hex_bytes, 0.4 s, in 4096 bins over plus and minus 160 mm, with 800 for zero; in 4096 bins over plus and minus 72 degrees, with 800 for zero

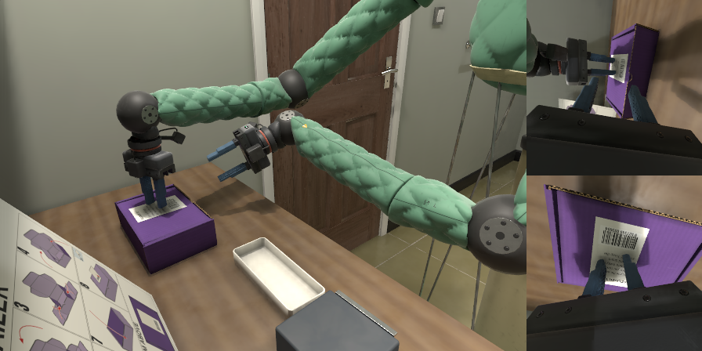R -274 362 679, -3 100 -2, 87 1 -49, 29. L -131 316 747, -89 33 -31, 32 94 9, 50. Base. Camera 451, -3 42 91, 100 6 0

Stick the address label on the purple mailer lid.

81C80D809800800800BD87F88096567FB8008308AE801800801
